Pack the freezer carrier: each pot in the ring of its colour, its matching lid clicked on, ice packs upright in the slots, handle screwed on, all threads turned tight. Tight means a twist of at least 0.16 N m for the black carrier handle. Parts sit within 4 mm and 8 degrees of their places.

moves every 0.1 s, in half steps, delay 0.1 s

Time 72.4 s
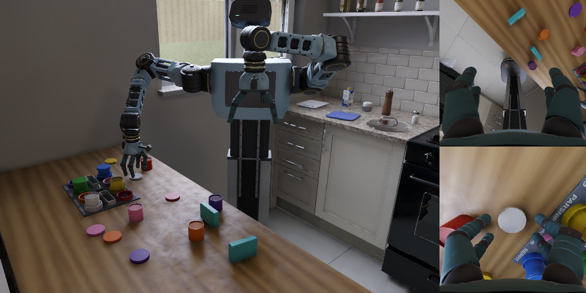C521 R410650583499600500461500408069t519458631i519543631m481542631r481458631e422548643 L525565488500600500401500512112t519566631i519434631m481434631r481566631e592524523

hold
hold
R504518503t500503500i500497500m500497500r500503500
R504534503500502498500t500506500i500494500m500495500r500506500
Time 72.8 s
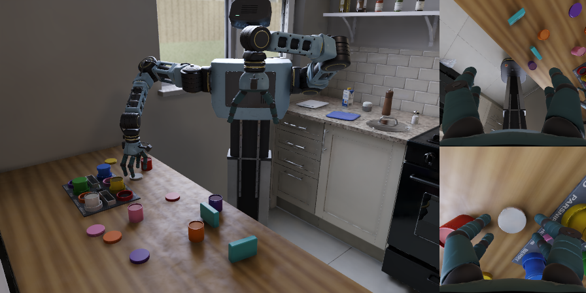C521 R410650582500600500461500408069t519458631i519543631m481542631r481458631e424551644 L525565488500600500401500512112t519566631i519434631m481434631r481566631e592524523

R504538503m500495500
R502528502500500500500t500505500i500495500m500495500r500505500
R502514502t500505500i500495500m500495500r500505500
Rt500505500i500495500m500495500r500505500
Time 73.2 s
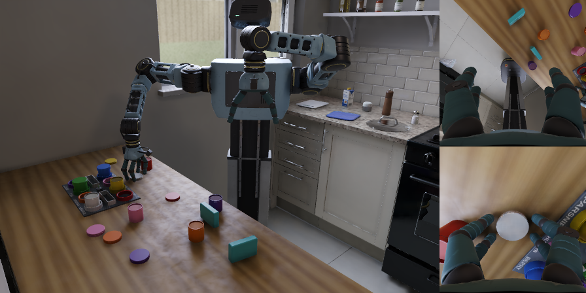C521 R410656583500600500460500408058t519464631i519537631m481538631r481463631e421553641 L525565488500600500401500512112t519566631i519434631m481434631r481566631e592524523

R504502503t500505500i500495500m500495500r500505500
Rt500505500i500495500m500495500r500505500
Rt500505500i500495500m500495500r500505500
Rt500505500i500495500m500495500r500505500
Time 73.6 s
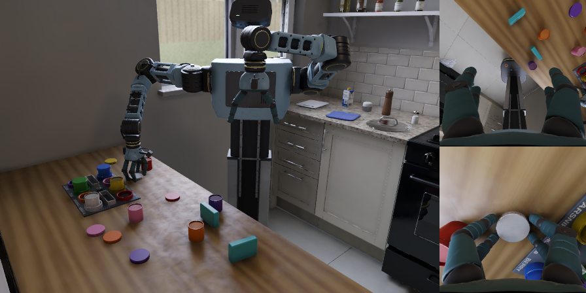C521 R410656583500600500461500408049t519468631i519533631m481534631r481468631e421553641 L525565488500600500401500512112t519566631i519434631m481434631r481566631e592524523

Rt500505500i500495500m500495500r500505500
R502500500t500505500i500495500m500495500
R500486500500502500500i500500501m500499500r500499500
R499468496500504500500t500506499i500489498m500489498r500511498e511498514
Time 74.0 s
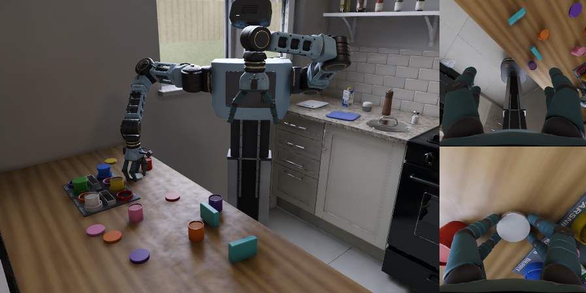C521 R410656583500600500461500408043t519472631i519531631m481532631r481472631e421553641 L525565488500600500401500512112t519566631i519434631m481434631r481566631e592524523

R494444480500508500500t500519493i500468488m500468489r500531488
R487428461500510500500t500531486i500452474m500452475r500546474
R476426436500510500500t500533484i500451471m500451472r500548470
R468432416500510500500t499531485e466514457
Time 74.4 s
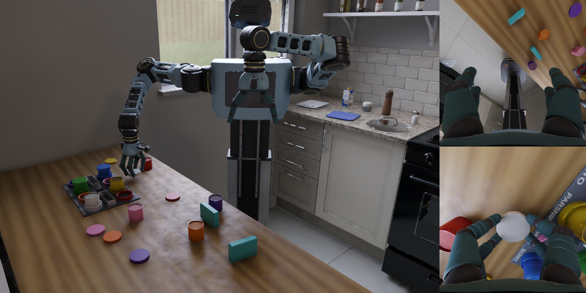C521 R409648579500600500457500410037t520475630i519528631m481529631r481474630e422552643 L525565488500600500401500512112t519566631i519434631m481434631r481566631e592524523

R461444400500510500500e453520438
R458454394500512500500e450520421
R456464391500512500500e450514411
R457472389500512502500e455512399
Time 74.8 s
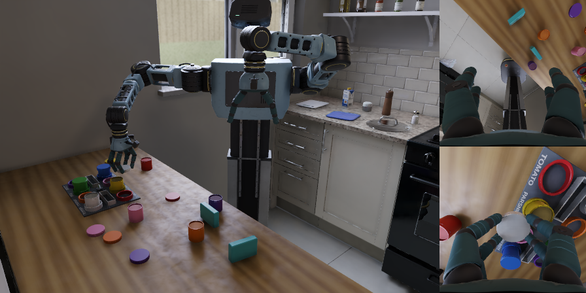C521 R402638563501600500451501413036t520476629i519528631m481528631r481475630e415555633 L525565488500600500401500512112t519566631i519434631m481434631r481566631e592523523

R457480388500510502500
R457486388498510502500
R457492388498510502500
R457500389498510502500
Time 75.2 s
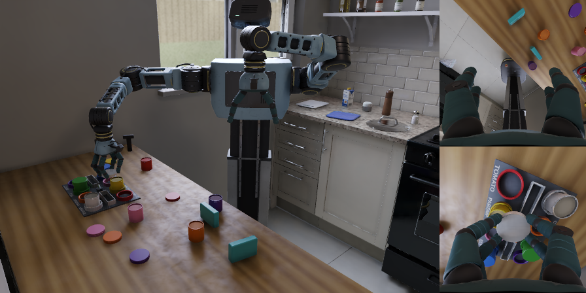C521 R394634542501600501445501417036t520476629i519528631m481528631r481475630e408557614 L525565488500600500401500512112t519566631i519434631m481434631r481566631e592523523

R461508400500510502500
R467516418500510502500
R480520447497508504500
R491522476
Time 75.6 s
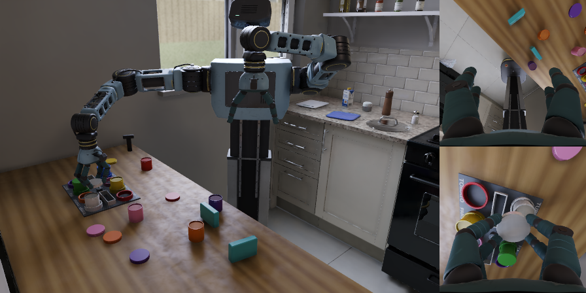C521 R386635523501600501440502420036t520476629i519528631m481528631r481475630e406557594 L525565488500600500401500512112t519566631i519434631m481434631r481566631e592523523

R497516495
R500508502
hold
hold
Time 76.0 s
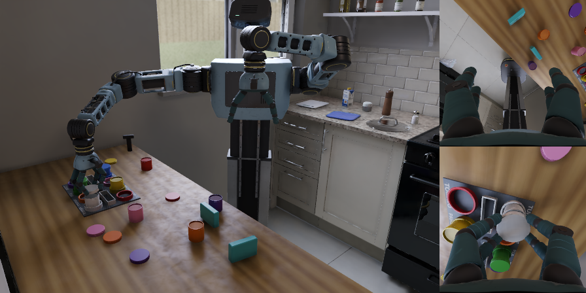C521 R385638520500600500438500421036t520476629i519528631m481528631r481475630e407558589 L525565488500600500401500512112t519566631i519434631m481434631r481566631e593523523

Rt498530486i501452471m501452471r501547471
hold
hold
hold
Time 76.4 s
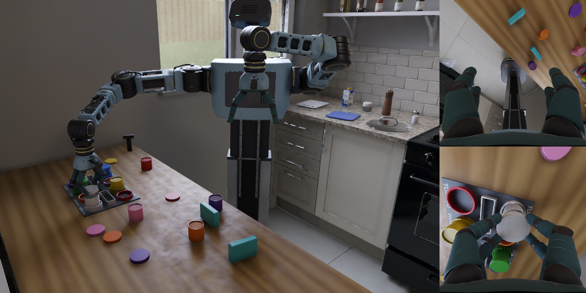C521 R385638520500600500438500421036t520476629i519528631m481528631r481475630e407558589 L525565488500600500401500512112t519566631i519434631m481434631r481566631e592523523

R505496505
hold
hold
hold
R504506499
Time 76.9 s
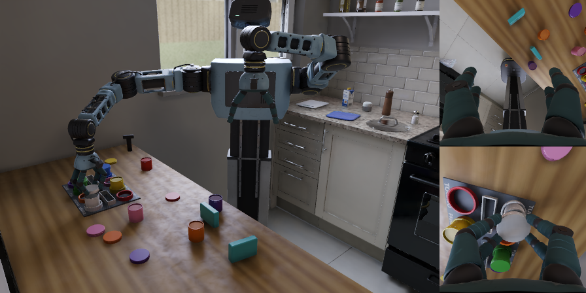C521 R385638520500600500438500421036t520476629i519528631m481528631r481475630e407558590 L525565488500600500401500512112t519566631i519434631m481434631r481566631e592523523

R505516497500500502500
R505524497
R502528500
R502526502i501452470m501452471r501547470
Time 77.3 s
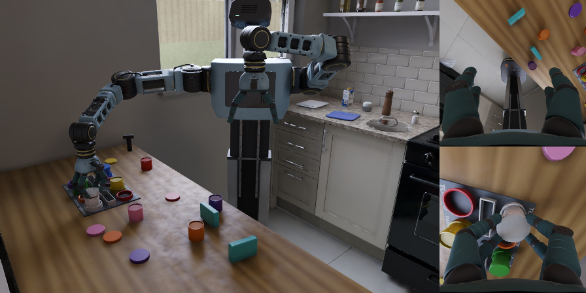C521 R385642519499600500438500421036t520476629i519528631m481528631r481475630e407559589 L525565488500600500401500512112t519566631i519434631m481434631r481566631e592523523

R502522502i501452470m501452471r501547470
R504518501i501452470m501452471r501547470
R504520503i501452471m501452471r501547471
R502524502i501452471m501452471r501547471
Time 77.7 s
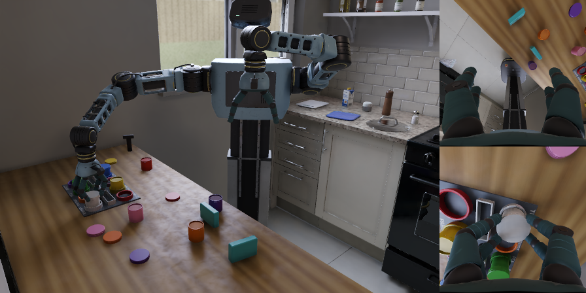C521 R385645519499600499438499422036t520476629i519528630m481528631r481475630e407560587 L526565488500600500401500512112t519566631i519434631m481434631r481566631e592523523

R502528502i501452471m501452471r501547471
R502528502
hold
hold
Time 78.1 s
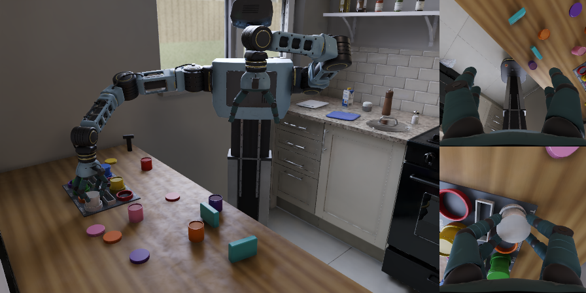C521 R385645519498600499438498422036t520476629i519528630m481529631r481475630e407560586 L526565489500600500401500512112t519566631i519434631m481434631r481566631e592523523

hold
R496504499500500500500
hold
hold
hold
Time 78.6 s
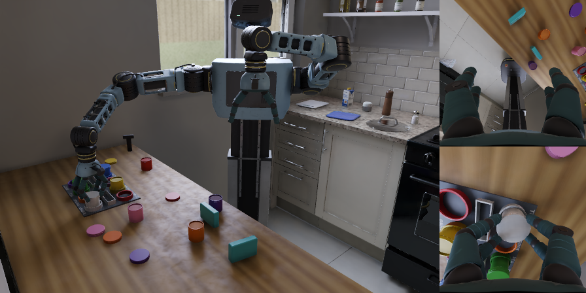C521 R385645519498600499438498422036t520476629i519528630m481528631r481475630e407560587 L526565488500600500401500512112t519566631i519434631m481434631r481566631e592524523

hold
R500504500
R500502502
R500500502
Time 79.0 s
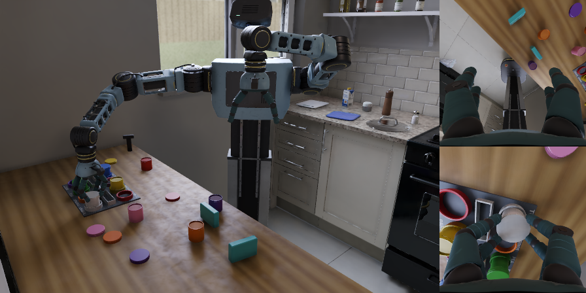C521 R385645519498600499438498422036t520476629i519528630m481528630r481475630e407560587 L526565488500600500401500512112t519566631i519434631m481434631r481566631e592524523

hold
R502498502
R503496505
Rt499517494i500472490m500473490r500527489
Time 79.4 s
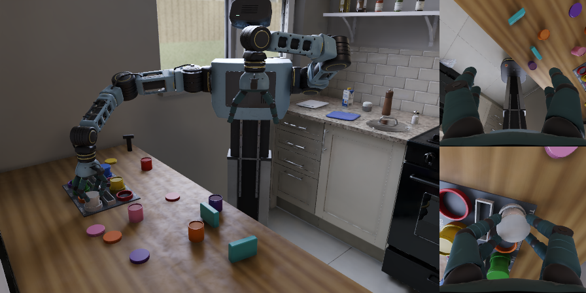C521 R385645519499600499438498422036t520476629i519528630m481528630r481475630e407560587 L525565488500600500401500512112t519566631i519434631m481434631r481566631e592523523

R504494503t500499500i500499500m500499500r500499500
Rt500498500i500502500m500502500r500498500
R504492503t500496500i500504500m500504500r500496500
R506482501t500490501i500509500m500509500r500491500 L504500503
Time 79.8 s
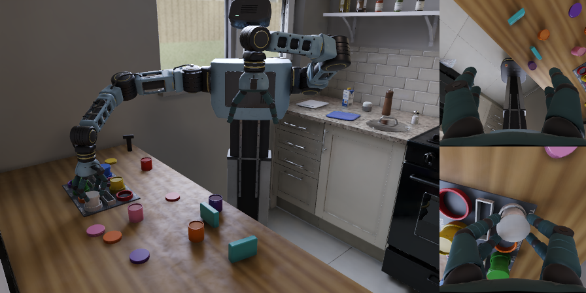C521 R385644519499600499438498422040t520474630i519530631m481530631r481472630e407560588 L525565488500600500401500512112t519566631i519434631m481434631r481566631e592523523

R508464500t499488501i500510500m500510500r500489500
R531460488i500506500m500506500
R567470470t499496500i500502500m500502500r500496500
R601486455m500499500
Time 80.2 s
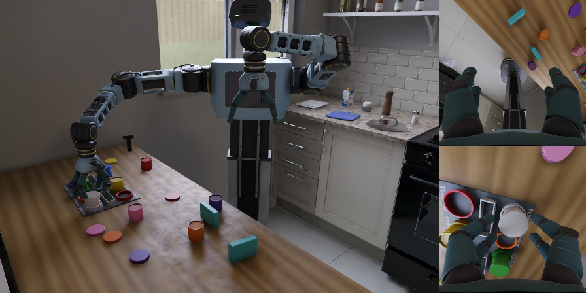C521 R387640519498600499438498422060t519462631i519538631m481539631r481463630e407559590 L525565488500600500401500512112t519566631i519434631m481434631r481566631e592523523

R617494446
R621496442500500498500
R621498444e514500438
R623498445
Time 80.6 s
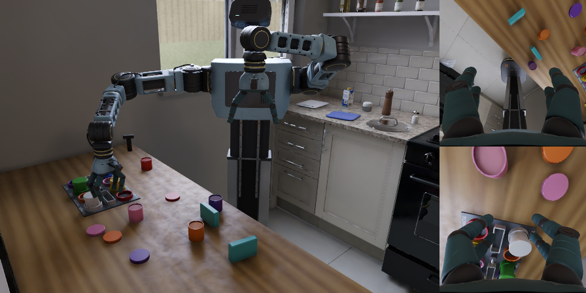C521 R406638509498600499438498422061t519462631i519538631m481539631r481462630e408559583 L525565488500600500401500512112t519566631i519434631m481434631r481566631e592523523

R623498445
R623498445
R623498445
R621498444
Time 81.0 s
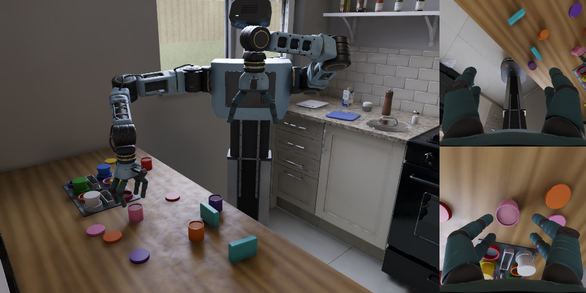C521 R428638499499600499438499422061t519462631i519538631m481538631r481462630e412559571 L525565488500600500401500512112t519566631i519434631m481434631r481566631e592523523

R621498444500500498500e551504416
R621498444
R623498445
R623500445
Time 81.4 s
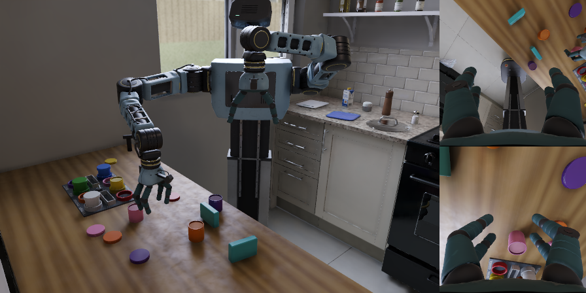C521 R449638489499600500438500422061t519462631i519538631m481538631r481462630e421560557 L525565488500600500401500512112t519566631i519434631m481434631r481566631e592523523

R623500445
R614502447e587512432
R603502453e585508441
R578506465
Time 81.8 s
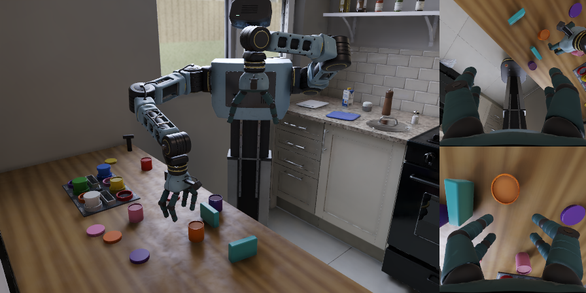C521 R471638479499600500438500422061t519462631i519538631m481538631r481462630e435563543 L525565488500600500401500512112t519566631i519434631m481434631r481566631e592523523

R549510481
R524512492
hold
hold
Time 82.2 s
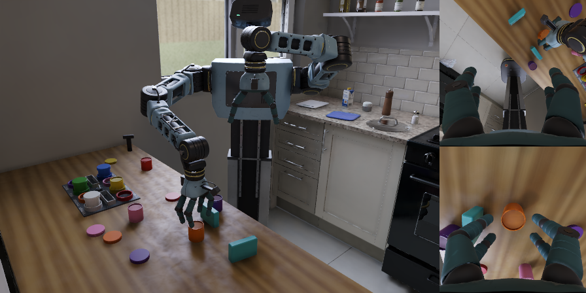C521 R482640474499600500438500422061t519462631i519538631m481538631r481462630e444564538 L525565488500600500401500512112t519566631i519434631m481434631r481566631e592523523

hold
hold
hold
hold
R500498502
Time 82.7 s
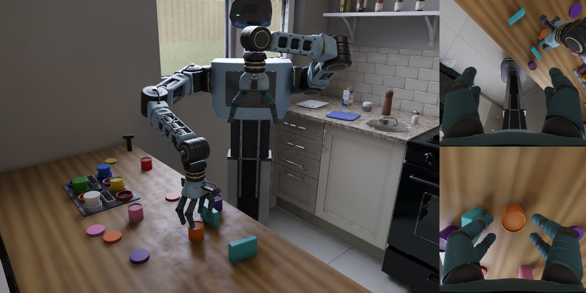C521 R482641474500600500438499422061t519462631i519538631m481538631r481462630e444565538 L525565488500600500401500512112t519566631i519434631m481434631r481566631e592523523

R498498502
hold
hold
hold
R502520502t500505500i500495500m500495500r500505500
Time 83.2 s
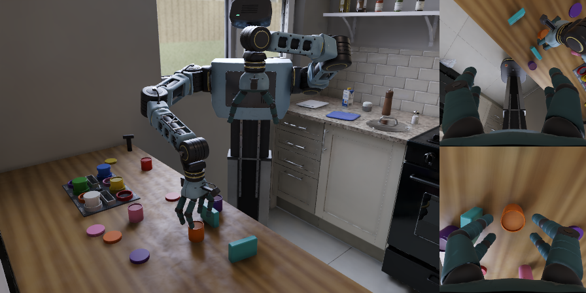C521 R482640474500600500438499422061t519462631i519538631m481538631r481462630e444565538 L525565488500600500401500512112t519566631i519434631m481434631r481566631e592523523

R500540500
R500546500500500498500t500505500i500495500m500495500r500505500
R500534502t500505500i500495500m500495500r500505500
R502518502t500505500i500495500m500495500r500505500
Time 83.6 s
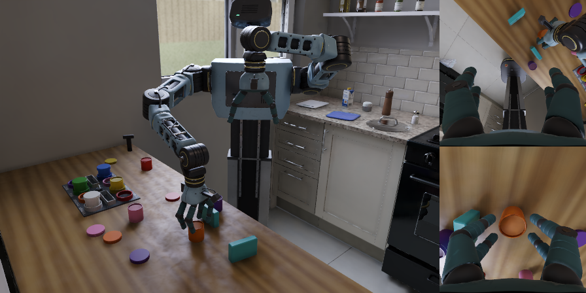C521 R482646473500600500438500422052t519466631i519534631m481534631r481466630e446568537 L525565488500600500401500512112t519566631i519434631m481434631r481566631e592523523

Rt500505500i500495500m500495500
Rt500504500i500495500m500495500r500505500
Rt500504500i500495500m500495500
Rt500504500i500495500m500495500r500504500
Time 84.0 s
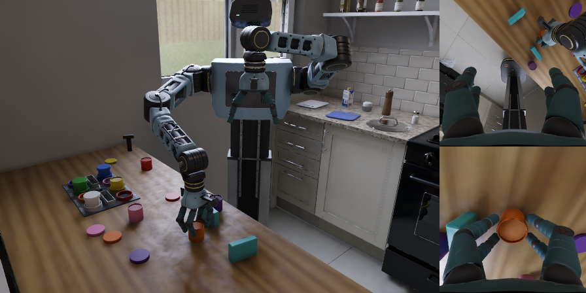C521 R482648473501600500438500422042t519472631i519529631m481529631r481470631e447569538 L525565488500600500401500512112t519566631i519434631m481434631r481566631e592523523

Rt500504500i500495500m500495500r500504500
Rt500504500i500495500m500495500r500504500
R499496504t500499500i500498500m500501500r500499500
R497482505t500503499i500494498m500494498r500505499
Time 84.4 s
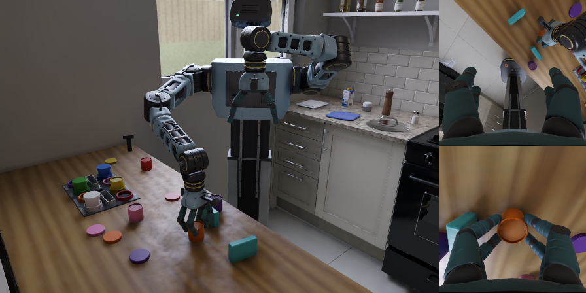C521 R482648473501600500438500422034t519475631i519525631m481525631r481474631e447569538 L525565488500600500401500512112t519566631i519434631m481434631r481566631e592523523

R490466508t500507498i500488496m500487496r500512497
R474446519t500511497i500484495m500482495r500517495
R453436531m500484495e444462526
R428434545e427460541
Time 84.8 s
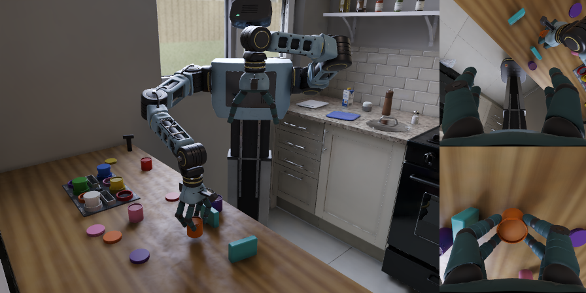C521 R480644474500600500438500422031t519476630i519523630m481524631r481475631e443566539 L525565488500600500401500512112t519566631i519434631m481434631r481566631e592523523

R410442554m500485496e420464555
R400452562502500500500e420472566
R396460563
R393468565
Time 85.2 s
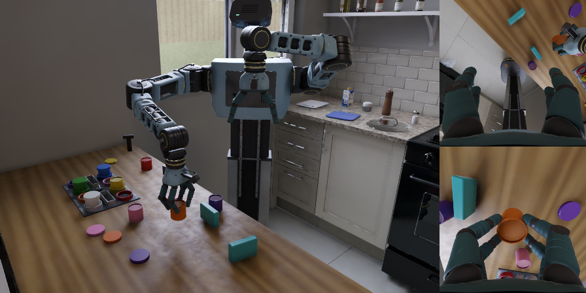C521 R465633483500600499438500422031t519476630i519523630m481523631r481475630e428560548 L525565488500600500401500512112t519566631i519434631m481434631r481566631e592523523

R393474567
R393478567
R391480566
R391484566
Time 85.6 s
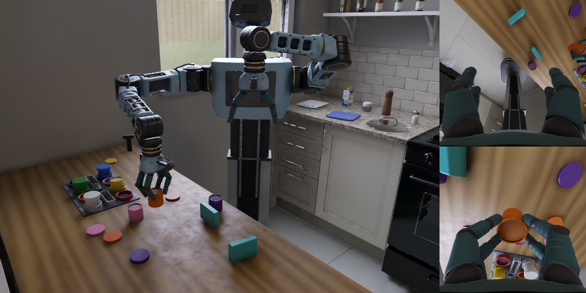C521 R445628494500600499438500421031t519476630i519523630m481523631r481475630e416557563 L525565488500600500401500512112t519566631i519434631m481434631r481566631e592523523

R391488566
R391490566
R391492566
R393496567
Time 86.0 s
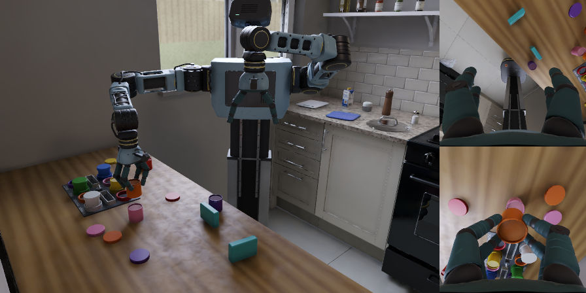C521 R425626505501600500438500421031t519476630i519523630m481523631r481475630e409556579 L525565488500600500401500512112t519566631i519434631m481434631r481566631e592523523

R393498567
R393500567
R391502564
R393506565
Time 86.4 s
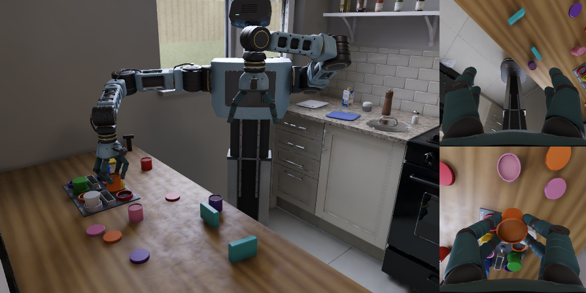C521 R405626517501600500438500422031t519476630i519523630m481523631r481475630e406556592 L525565488500600500401500512112t519566631i519434631m481434631r481566631e592523523

R393512565
R395518565
R400526562
R423542548
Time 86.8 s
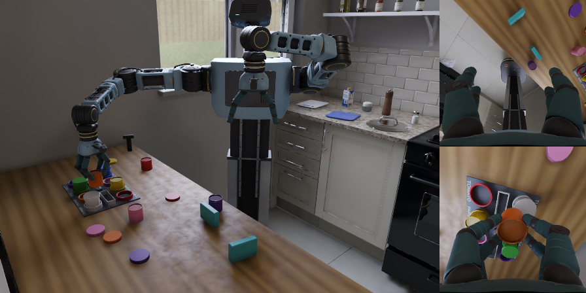C521 R385628528501600500438501421031t519476630i519523630m481523631r481475630e406556600 L525565488500600500401500512112t519566631i519434631m481434631r481566631e593523523

R451554531
R478552516
R495538507
R501520504
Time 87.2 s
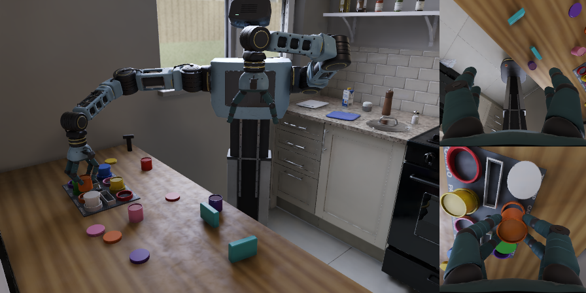C521 R374637534501600500438501421031t519476630i519523630m481523631r481475630e406557599 L525565488500600500401500512112t519566631i519434631m481434631r481566631e593523523

hold
hold
hold
hold
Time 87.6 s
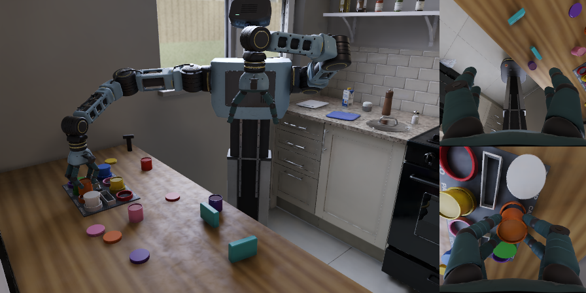C521 R374640534500600500438500422031t519476630i519523630m481523631r481475630e406557599 L525565488500600500401500512112t519566631i519434631m481434631r481566631e593523523

hold
hold
R504498501
R506496499
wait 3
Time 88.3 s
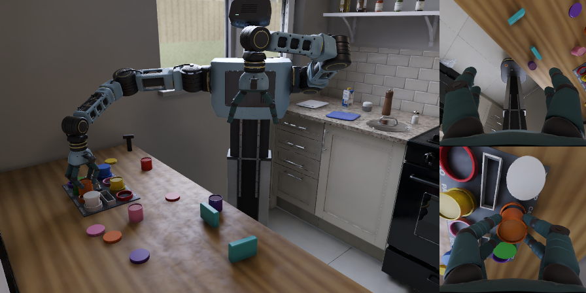C521 R374640534500600500438500422031t519476630i519523630m481523631r481475630e406557599 L525565488500600500401500512112t519566631i519434631m481434631r481566631e593523523

R502508500502498502500
R502518500
R504528501502500502500
R504532503
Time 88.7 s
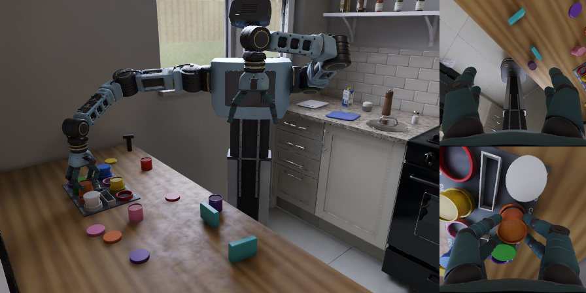C521 R374642534499600501439500421031t519476630i519523630m481523631r481475630e406558598 L525565488500600500401500512112t519566631i519434631m481434631r481566631e593523523

R504526503
R504518503
R502508502
R502502502
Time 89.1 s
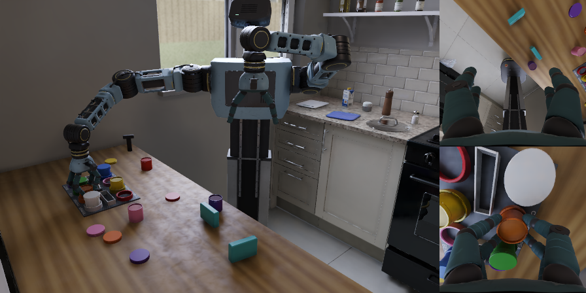C521 R374647534499600501438500421031t519476630i519523630m481523631r481475630e406559596 L525565488500600500401500512112t519566631i519434631m481434631r481566631e593523523

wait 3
R502498502t500505499i500493498m500492498r500508498
R502496502t500501500i500501500m500501500r500501500
R502494502t500498500i500502500m500502500r500498500
R502490500t500496500i500504500m500504500r500496500
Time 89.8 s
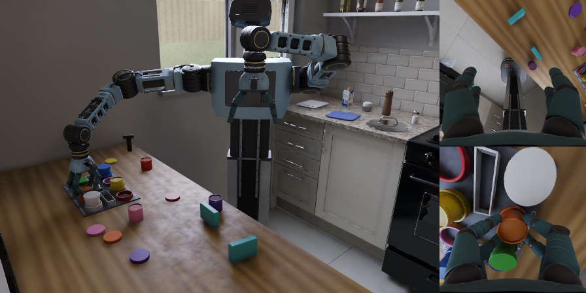C521 R374647534499600501438500421032t519476630i519524630m481524631r481475630e406559595 L525565488500600500401500512112t519566631i519434631m481434631r481566631e592523523

R504472501t500489500i500511500m500511500r500489500
R511452498t500486500i500514500m500514500r500485500
R538446483t500490500i500511500m500510500r500491500
R567450462i500506500
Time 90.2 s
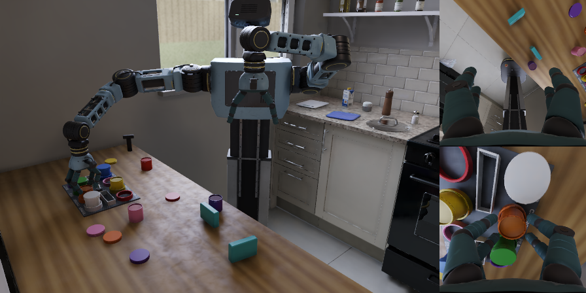C521 R374643534499600501438500421050t519466631i519532631m481533631r481466631e406558597 L525565488500600500401500512112t519566631i519434631m481434631r481566631e593523523

R592462447i500502500
R604474439
R606484437
R609490436
